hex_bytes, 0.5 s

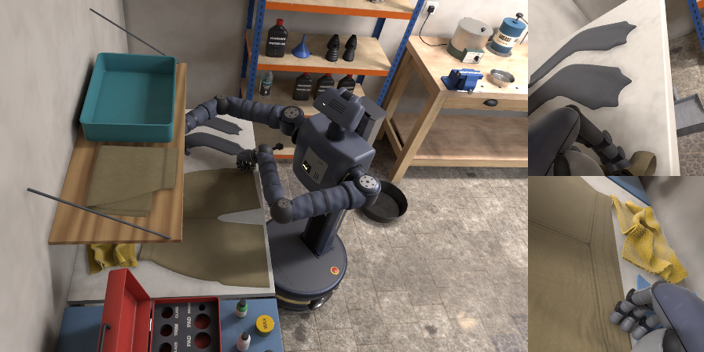R -271 1385 1170, -4 100 -4, -37 -5 -93, 48, tips 13 18 125, 22 81 125, 4 81 125, -13 78 122, -29 81 110. L 110 1388 1325, 0 100 0, 59 0 -81, 0, tips 14 -37 124, 21 -51 126, 8 -51 125, -13 -47 122, -28 -49 109. Base. Camera 2204, 10 73 68, 99 -13 0

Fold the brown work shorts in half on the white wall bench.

80A7717E67EB83C7246D08008008008067B98078027D680A800800800800800800800800800800800800FE7800800800800800800800800800800800800800800800800800800
